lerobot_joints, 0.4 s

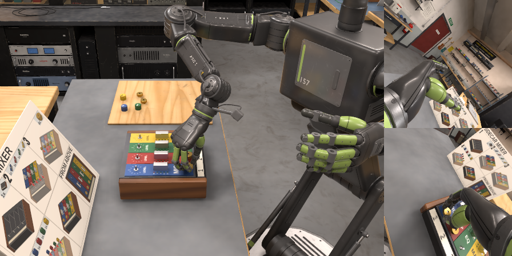R joints 97 39 -112 121 47 -66 90, 460 -100 91, -1 1 -100, 99 11 -1, 14, tips 10 33 123, 25 58 125, 7 66 125, -10 41 58, -21 40 53. L joints 21 28 19 138 43 -61 92, 469 257 419, 63 -77 9, -76 -64 -13, 96, tips 15 12 123, 21 -106 124, 4 -106 125, -13 -107 122, -28 -104 102. Torso joints 456. Base. Camera 951 599 782, -48 -68 -55, -82 57 2
{"right_j1.pos": 97.0, "right_j2.pos": 38.7, "right_j3.pos": -111.9, "right_j4.pos": 120.7, "right_j5.pos": 47.1, "right_j6.pos": -66.3, "right_j7.pos": 89.9, "right_grip.pos": 15, "right_thumb_x.pos": 10.1, "right_thumb_y.pos": 32.8, "right_thumb_z.pos": 123.3, "right_index_x.pos": 24.9, "right_index_y.pos": 58.2, "right_index_z.pos": 124.5, "right_middle_x.pos": 6.6, "right_middle_y.pos": 65.6, "right_middle_z.pos": 125.2, "right_ring_x.pos": -9.5, "right_ring_y.pos": 40.7, "right_ring_z.pos": 57.6, "right_little_x.pos": -21.4, "right_little_y.pos": 40.5, "right_little_z.pos": 52.5, "left_j1.pos": 21.4, "left_j2.pos": 27.7, "left_j3.pos": 19.1, "left_j4.pos": 137.8, "left_j5.pos": 43.0, "left_j6.pos": -61.2, "left_j7.pos": 91.7, "left_grip.pos": 100, "left_thumb_x.pos": 15.0, "left_thumb_y.pos": 12.0, "left_thumb_z.pos": 123.1, "left_index_x.pos": 21.1, "left_index_y.pos": -105.6, "left_index_z.pos": 124.2, "left_middle_x.pos": 4.0, "left_middle_y.pos": -106.2, "left_middle_z.pos": 125.3, "left_ring_x.pos": -12.6, "left_ring_y.pos": -106.9, "left_ring_z.pos": 121.5, "left_little_x.pos": -28.1, "left_little_y.pos": -104.4, "left_little_z.pos": 102.2, "t1.pos": 456.3, "forward.pos": 0.0, "left.pos": 0.0, "turn_left.pos": 0.0}

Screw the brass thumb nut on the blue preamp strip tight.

{"right_j1.pos": 95.2, "right_j2.pos": 33.3, "right_j3.pos": -109.3, "right_j4.pos": 119.0, "right_j5.pos": 49.3, "right_j6.pos": -80.9, "right_j7.pos": 106.2, "right_grip.pos": 0, "right_thumb_x.pos": 21.6, "right_thumb_y.pos": 58.5, "right_thumb_z.pos": 113.2, "right_index_x.pos": 21.6, "right_index_y.pos": 48.6, "right_index_z.pos": 121.1, "right_middle_x.pos": 5.6, "right_middle_y.pos": 49.6, "right_middle_z.pos": 118.2, "right_ring_x.pos": -10.5, "right_ring_y.pos": 41.7, "right_ring_z.pos": 56.6, "right_little_x.pos": -21.6, "right_little_y.pos": 41.9, "right_little_z.pos": 50.5, "left_j1.pos": 21.7, "left_j2.pos": 27.7, "left_j3.pos": 18.8, "left_j4.pos": 138.1, "left_j5.pos": 42.5, "left_j6.pos": -61.6, "left_j7.pos": 92.1, "left_grip.pos": 100, "left_thumb_x.pos": 15.0, "left_thumb_y.pos": 11.9, "left_thumb_z.pos": 123.1, "left_index_x.pos": 21.1, "left_index_y.pos": -105.6, "left_index_z.pos": 124.2, "left_middle_x.pos": 4.0, "left_middle_y.pos": -106.2, "left_middle_z.pos": 125.3, "left_ring_x.pos": -12.6, "left_ring_y.pos": -106.9, "left_ring_z.pos": 121.5, "left_little_x.pos": -28.2, "left_little_y.pos": -104.4, "left_little_z.pos": 102.2, "t1.pos": 456.0, "forward.pos": 0.0, "left.pos": 0.1, "turn_left.pos": 0.0}
